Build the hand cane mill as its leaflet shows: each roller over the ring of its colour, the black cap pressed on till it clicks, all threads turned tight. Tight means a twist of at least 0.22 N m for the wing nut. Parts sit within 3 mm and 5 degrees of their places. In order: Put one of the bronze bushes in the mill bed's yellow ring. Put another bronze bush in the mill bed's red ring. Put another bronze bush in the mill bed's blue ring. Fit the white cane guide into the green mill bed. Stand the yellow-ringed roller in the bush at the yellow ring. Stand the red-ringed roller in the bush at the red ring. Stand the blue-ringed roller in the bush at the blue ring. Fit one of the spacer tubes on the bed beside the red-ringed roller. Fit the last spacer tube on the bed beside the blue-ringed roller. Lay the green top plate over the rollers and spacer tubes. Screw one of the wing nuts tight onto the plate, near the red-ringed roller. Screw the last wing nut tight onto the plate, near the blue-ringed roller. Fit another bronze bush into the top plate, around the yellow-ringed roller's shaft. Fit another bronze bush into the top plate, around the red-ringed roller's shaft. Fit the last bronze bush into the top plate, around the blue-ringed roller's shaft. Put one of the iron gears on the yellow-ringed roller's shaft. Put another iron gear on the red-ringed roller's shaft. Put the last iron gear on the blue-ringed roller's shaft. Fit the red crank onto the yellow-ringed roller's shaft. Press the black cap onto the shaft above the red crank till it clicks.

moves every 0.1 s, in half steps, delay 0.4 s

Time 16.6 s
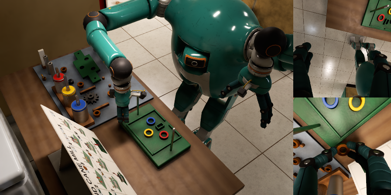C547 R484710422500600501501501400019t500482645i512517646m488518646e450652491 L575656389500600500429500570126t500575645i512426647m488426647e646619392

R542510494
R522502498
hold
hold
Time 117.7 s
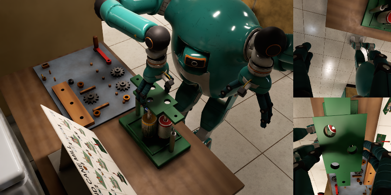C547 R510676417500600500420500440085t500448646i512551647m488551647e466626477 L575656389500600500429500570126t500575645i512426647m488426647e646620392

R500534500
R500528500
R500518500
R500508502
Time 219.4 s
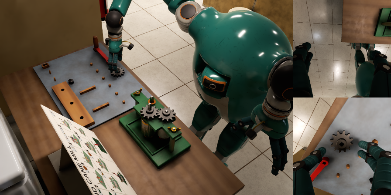C547 R468717507501600500477500403070t500456645i512543647m488543647e496626567 L575656354500600500442500581126t500575645i512426647m488426647e645619345

R500514500
hold
hold
Rt500505500i500495500m500495500
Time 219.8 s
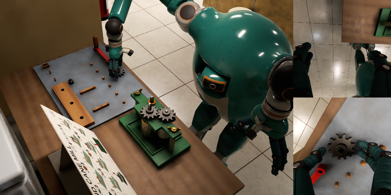C547 R468725507501600501478501402070t500456645i512543647m488543647e492629565 L575656354500600500442500581126t500575645i512426647m488426647e645619345

hold
Rt500505500
Rt500505500i500495500m500495500
Rt500499500i500495500m500495500
Rt500499500i500495500m500495500
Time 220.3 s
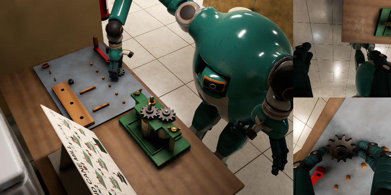C547 R468726507501600500478500402066t500458646i512541647m488542647e492629565 L575656354500600500442500581126t500575645i512426647m488426647e645619345

Rt500501500i500499500m500499500
Rt500510499i500495499m500495499
Rt500518497i500490498m500490498
Rt500522495i500485497m500485497
R500486500
R500464500t500521495i500483497m500483497
R505438489500490500500
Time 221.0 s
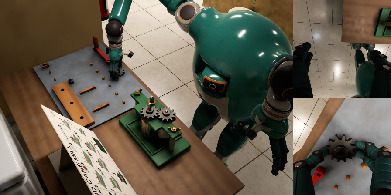C547 R468726507501600500478501402056t500462646i512536646m488536647e492629565 L575656354500600500442500581126t500575645i512426647m488426647e645619345

R513418473500474500500
R525412447500458500500
R538420418500444500500
R546428399500436500500
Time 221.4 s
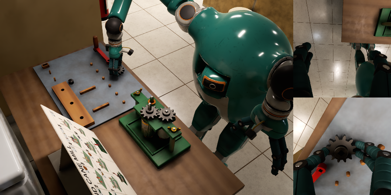C547 R468719506501600500481501402055t500464645i512535646m488536646e495626566 L575656354500600500442500581126t500575645i512426647m488426647e645619345

R550430395500436500500e429522433
R554432394500436500500e425514415
R556432394500434500500e426510399
R560438394500434500500e432506380
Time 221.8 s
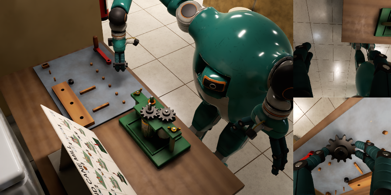C547 R475701490500600500520500402055t500464645i512535646m488536646e489628562 L575656354500600500442500581126t500575645i512426647m488426647e645619345

R562444391500436500500e441500367
R563456389500436498500e455498354
R565468385498436498500e471498350
R562482391498440500500e486500359
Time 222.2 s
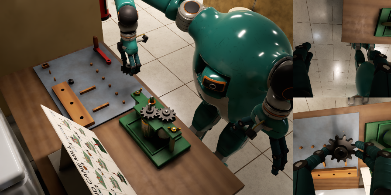C547 R488687466500600501565501424055t500464645i512535646m488536646e473630539 L575656354500600500442500581126t500575645i512426647m488426647e645619345

R555496404498448500500e500502375
R543508423500458498500
R529512445500470500500
R517510468498482500500
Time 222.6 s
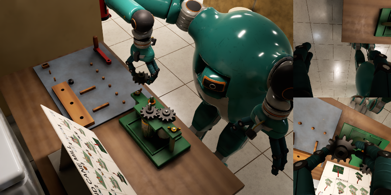C547 R500680445500600500591500458055t500464645i512535646m488536646e466630515 L575656354500600500442500581126t500575645i512426647m488426647e645619345

R507504487498492500500
hold
hold
hold
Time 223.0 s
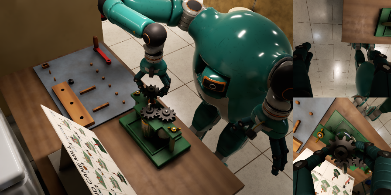C547 R508682429500600501599500486055t500464645i512535646m488536646e467632491 L575656354500600500442500581126t500575645i512426647m488426647e645620345

hold
R500500500
R500504500500498498500
R500506500
R500506500500498500500
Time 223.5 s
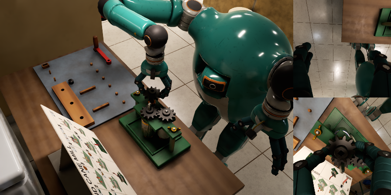C547 R508682429500600500599500487055t500464645i512535646m488536646e467632490 L575656354500600500442500581126t500575645i512426647m488426647e645620345

R500508500
R500510500
R500510500
R500510500500502500500
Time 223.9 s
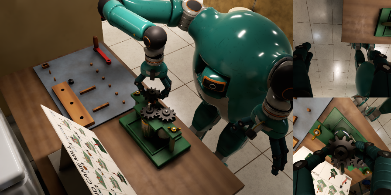C547 R508683429501600500599499488055t500464645i512535646m488536646e467633491 L575656354500600500442500581126t500575645i512426647m488426647e645620345

R500510500
R500508500500502500500
R500508500
R500508500
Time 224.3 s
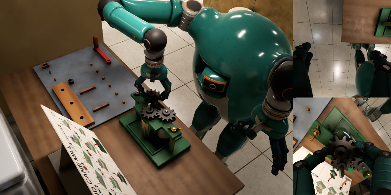C547 R508686429500600500599500488055t500464645i512535646m488536646e466635490 L575656354500600500442500581126t500575645i512426647m488426647e645620345

R500508500
R500508500
R500510500
R500510500
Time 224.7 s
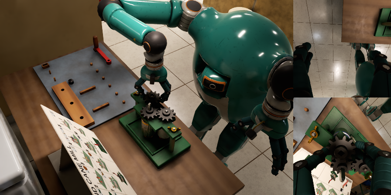C547 R508688429500600500599500487055t500464645i512535646m488536646e466636490 L575656354500600500442500581126t500575645i512426647m488426647e645620345

R500506500
hold
hold
Rt500510498i500492499m500492499
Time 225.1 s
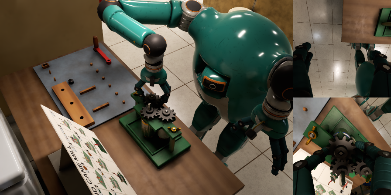C547 R508691429500600500599500487055t500464645i512535646m488536646e466637490 L575656354500600500442500581126t500575645i512426647m488426647e645620345

Rt500501500i500500501m500499500
Rt500499500i500501500m500501500
R500494500t500498500i500503500m500503500
R500484502t500497500i500504500m500504500
R500474502t500494500i500506500m500506500
R502470500
R500472500t500497500m500503500
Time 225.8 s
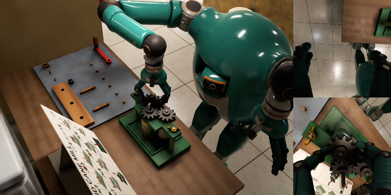C547 R508691429500600500599500487058t500462645i512537647m488537647e466637490 L575656354500600500442500581126t500575645i512426647m488426647e645620345

R500484500
R500494500
hold
hold
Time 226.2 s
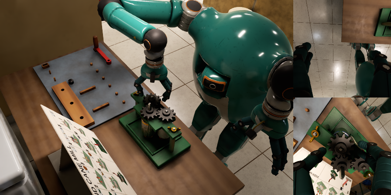C547 R508685429500600500599500487069t500456645i512543647m488543647e466634491 L575656354500600500442500581126t500575645i512426647m488426647e645620345

R489490513500510500500t500504500i500496500m500496500
R475478531500524500500t500512500i500488500m500488500
R459474554500538500500t500512500m500488500e495478575
R447478576500548500500t500512500i500488500m500488500e498480601
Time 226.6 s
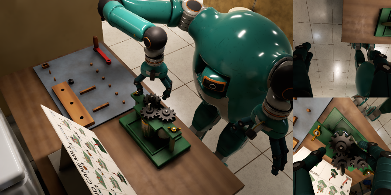C547 R508684429500600500599500487070t500456645i512543647m488543647e466634491 L575656354500600500442500581126t500575645i512426647m488426647e645620345

R439490594500558500500t500508500i500492500m500492500e505486628
R434506607500564500500t500505499i500495499m500496499
R437518611500568500500t500503500i500497500m500497500
R439532613502568500500t500503499i500497499m500497499
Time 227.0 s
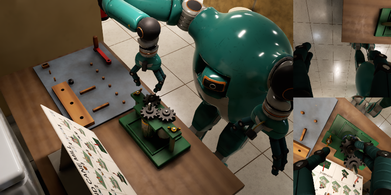C547 R500679440500600500592500461047t500468645i512532647m488532647e466630506 L575656354500600500442500581126t500575645i512426647m488426647e645619345

R443540610502568500500t500510497i500492498m500492498
R445546612502568500500t500501500i500499500m500499500
R444550610500568500500t500506499i500495499m500495499
R446550608500568502500t500498502i500500501m500500501
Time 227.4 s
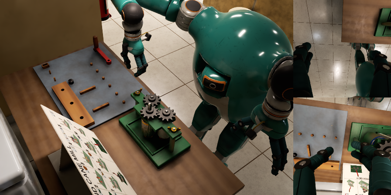C547 R486682464500600499562499421036t500473645i512526647m488527646e472630538 L575656354500600500442500581126t500575645i512426647m488426647e646619345

R446552608502568502500t500503500i500497500m500497500
R444552606500568500500t500497501i500502501m500502501e570482553
R442550608500568500500t500498501i500501501m500501501
R442546608500566500500
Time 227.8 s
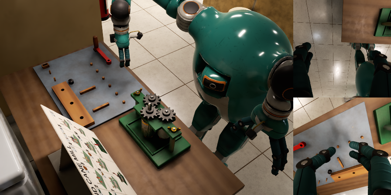C547 R474693488500600500514500401026t500479644i512522646m488522645e489627562 L575656354500600500442500581126t500575645i512426647m488426647e646619345

R440544606500566500500
R440542602500566502500
R447536594500558502500
R454528579500550500500
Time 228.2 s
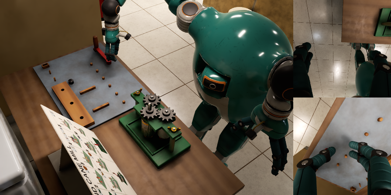C547 R464703509501600500469500405029t500477645i512523647m488523646e500624569 L575656354500600500442500581126t500575645i512426647m488426647e646619345

R464518560502538500500
R474512541502526502500
R486506519500514502500
R496502504
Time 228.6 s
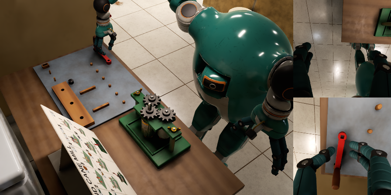C547 R450712533500600499426500433030t500476646i512523647m488523647e505621572 L575656354500600500442500581126t500575645i512426647m488426647e645619345

R500500500
hold
R500502500
R500514498502498498500
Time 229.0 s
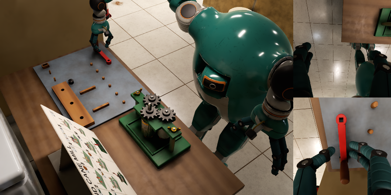C547 R447714538500600500418500443030t500476646i512523647m488523647e505621572 L575656354500600500442500581126t500575645i512426647m488426647e645619345

R498528498
R498538498
R500542500
R500536500
R500526500
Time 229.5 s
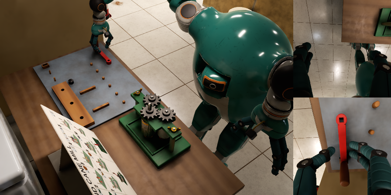C547 R446717538501600501419501442030t500476646i512523647m488523647e503622571 L575656354500600500442500581126t500575645i512426647m488426647e645619345

R500514500
hold
hold
hold
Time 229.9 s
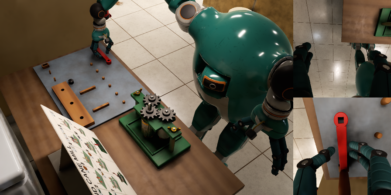C547 R446725538501600501419501442030t500476646i512523647m488523647e499625570 L575656354500600500442500581126t500575645i512426647m488426647e645619345

Rt500505500i500494500m500495500
hold
Rt500505500i500494500m500495500
Rt500505500i500494500m500495500
Rt500505500i500499500m500495500
Rt500503500m500494500
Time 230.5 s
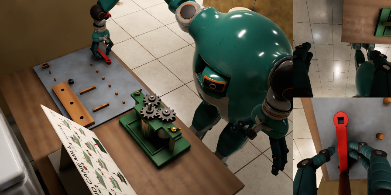C547 R446725538501600501419501442025t500478646i512521647m488521647e499625569 L575656354500600500442500581126t500575645i512426647m488426647e645619345

R500500500t500506497i500493497m500495498
Rt500518491i500483493m500486494
Rt500529484i500475489m500477489
Rt500531482i500474488m500476488
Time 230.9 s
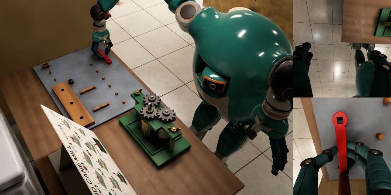C547 R446725538501600501419501442017t500483646i512517647m488517648e499625569 L575656354500600500442500581126t500575645i512426647m488426647e645619345

R500486500
R500464500t500530483
R503440490500492500500m500476488
R511422473500482500500e527490513
R523418446500470500500
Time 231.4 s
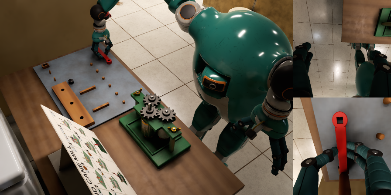C547 R446726538501600501419501442013t500484645i512515646m488515646e499625569 L575656354500600500442500581126t500575645i512426647m488426647e645619345

R534426416500460500500
R540436398502456500500
R543446387502454500500
R545452385500454500500
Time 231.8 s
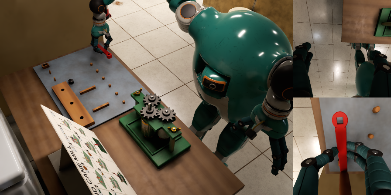C547 R448712534501600500424501434013t500485645i512515646m488515646e505622572 L575656354500600500442500581126t500575645i512426647m488426647e645619345

R545454385500456500500
R545456383500456500500
R545456381500454500500
R545458381498454498500
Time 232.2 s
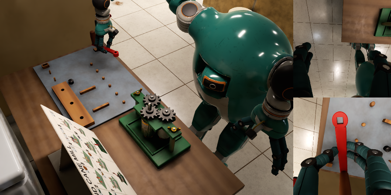C547 R457698511500600501451501413013t500485645i512515646m488515646e499624568 L575656354500600500442500581126t500575645i512426647m488426647e645619345

R545460381498456498500e427512407
R545462381500456500500e429510392
R545460381500456500500e438506381
R547464381498456500500
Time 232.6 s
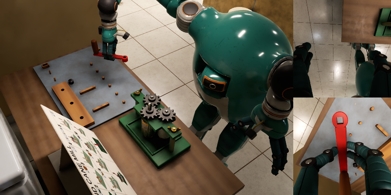C547 R465690489500600501479501402013t500485645i512515646m488515646e487628559 L575656354500600500442500581126t500575645i512426647m488426647e645619345

R544466379498454500500
R544470379500454500500
R544472377498454500500
R544480377498456500500e505490367
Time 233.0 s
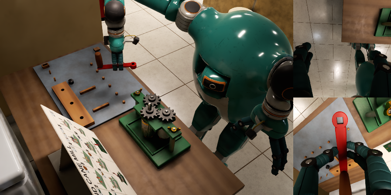C547 R476680459500600501517501402013t500485645i512515646m488515646e469630529 L575656354500600500442500581126t500575645i512426647m488426647e645619345

R544486377498456500500
R541494385498458500500
R534502400498464500500
R526510421498472500500
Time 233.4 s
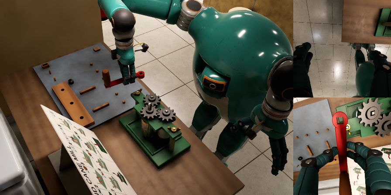C547 R485675435500600501547500411013t500485645i512515646m488515646e465631506 L575656354500600500442500581126t500575645i512426647m488426647e645619345

R519512444498478500500
R511510467498486502500
hold
R500500498
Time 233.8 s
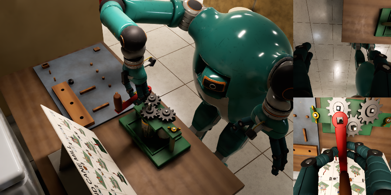C547 R494674408501600501573500432013t500485645i512515646m488515646e472631475 L575656354500600500442500581126t500575645i512426647m488426647e645620345

hold
hold
R500496502494502503500
R500492504488504505500
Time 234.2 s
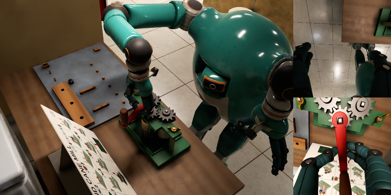C547 R496675402500600501579501439013t500485645i512515646m488515646e474632471 L575656354500600500442500581126t500575645i512426647m488426647e645620345

R498494504488504505500
R498502502t500529484i500475489m500475487
R500508500
R500508500
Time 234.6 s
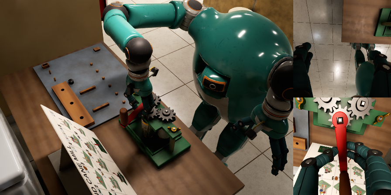C547 R496675402499600498578500438013t500485645i512515646m488515646e473632473 L575656354500600500442500581126t500575645i512426647m488426647e645620345

R500508500
R500510500498500502500e500500500
R500510500e500500500
R500508500e498500504
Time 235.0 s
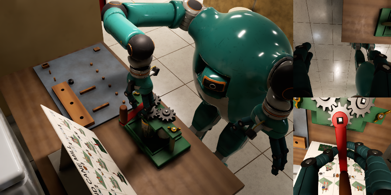C547 R496676402497600494577499437013t500485645i512515646m488515646e472632475 L575656354500600500442500581126t500575645i512426647m488426647e645620345

R500510500
R500510500500498500500
R500510500
R500510500
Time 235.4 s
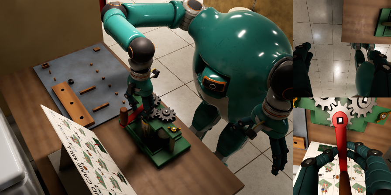C547 R496678402496600494578499437013t500485645i512515646m488515646e472633475 L575656354500600500442500581126t500575645i512426647m488426647e645619345

R500510500
R500508500
R502508500
R502510500
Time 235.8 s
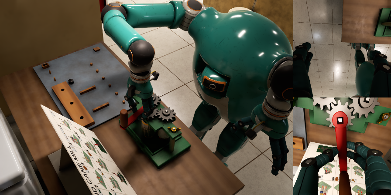C547 R496681402496600494578499438013t500485645i512515646m488515646e471634475 L575656354500600500442500581126t500575645i512426647m488426647e645619345

R500510500
R500510500
R500506500
R500502500
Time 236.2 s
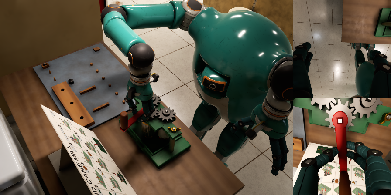C547 R496683402496600494578499438013t500485645i512515646m488515646e471635475 L575656354500600500442500581126t500575645i512426647m488426647e645619345

R500500500
hold
hold
R500500500t500515493i500487495m500486494
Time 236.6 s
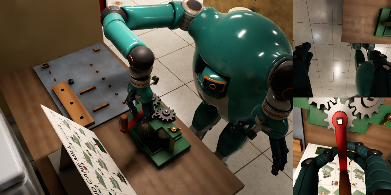C547 R496685402496600494578499438013t500485645i512515646m488515646e471636475 L575656354500600500442500581126t500575645i512426647m488426647e645619345

Rt500499500i500499500m500499500
Rt500499500i500501500m500501500
Rt500498500i500503500m500503500
Rt500498500i500504500m500504500
Rt500494500i500507500m500507500
Rt500493500
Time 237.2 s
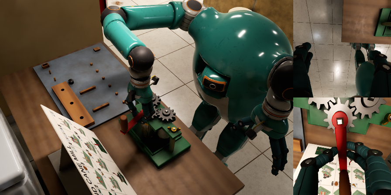C547 R496685402496600494578499438016t500482645i512516647m488516647e471636475 L575656354500600500442500581126t500575645i512426647m488426647e645619345

Rt500495500
Rt500498500
hold
R500488500
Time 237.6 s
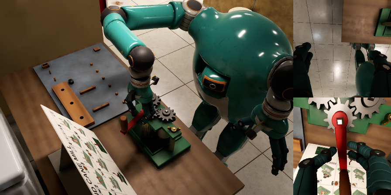C547 R496685402496600494578499438028t500477645i512522647m488522647e471636475 L575656354500600500442500581126t500575645i512426647m488426647e645619345

R500464500
R489446511
R467438531
R441456554502502498500
R419492574e474498585
